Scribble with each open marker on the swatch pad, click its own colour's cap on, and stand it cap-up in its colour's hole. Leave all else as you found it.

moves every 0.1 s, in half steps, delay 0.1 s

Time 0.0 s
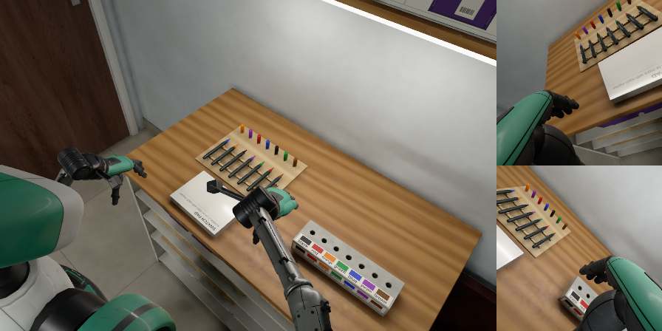C549 R515682368501600500550499586096t515488623i521606624m504606625r487607622l472604602e522613266 L416708413500600500450500413096t515512623i521394624m504394625r487393622l472396602e349715359

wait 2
Ri501500500r500489501l500498501
Ri502500500m501500500r500458494l502476507
Ri502500500m502500500r502437467l506446496
Rm502500500r503450448l507439468
Rr502477457l505462455
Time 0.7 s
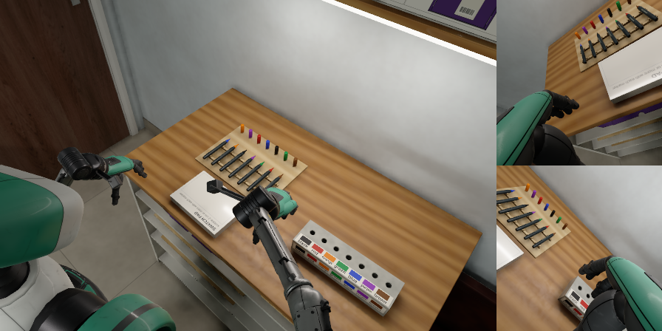C549 R515682368501600500550499586096t515488623i523605624m505606625r488562613l474577609e522613266 L416708413500600500450500413096t515512623i521394624m504394625r487393622l472396602e349715359

Rl501489465
Rl500500486
Rr500500498l500501494
Rr500500498
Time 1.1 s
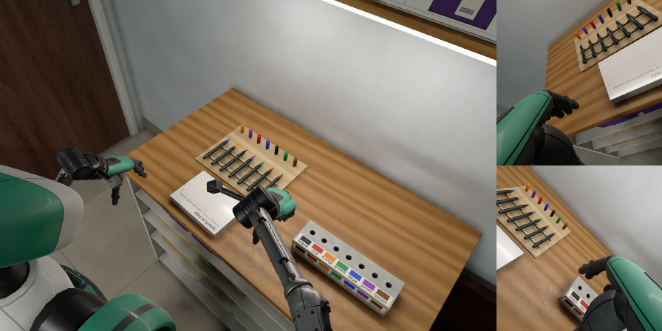C549 R515682368501600500550499586096t515488623i523606624m506606625r490539571l478538563e522613266 L416708413500600500450500413096t515512623i521394624m504394625r487393622l472396602e349715359

Rr500500498 Li501500500r500511501l500502501
Rr500500498 Li502500500m501500500r500542494l502524507
Li502500500m502500500r502563467l506554496
Rr500500498 Lr503551448l507561468
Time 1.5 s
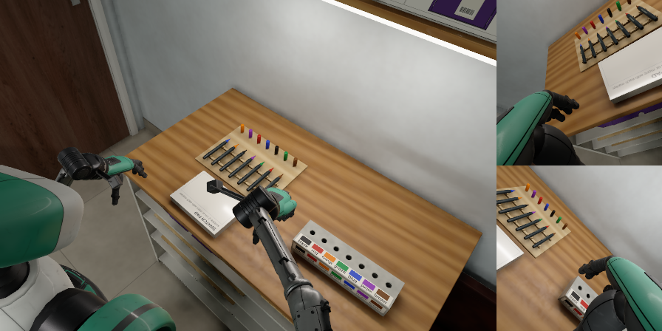C549 R515682368501600500550499586096t515488623i523606624m506606625r490539568l478539560e522613266 L416708413500600500450500413096t515512623i522395624m504394625r487410622l472403605e349715359

Rr500501499 Lr502523457l505538455
Rr500501499 Ll501511465
Ll500500486
Ri500498501 Li501502501r500499495l500499494
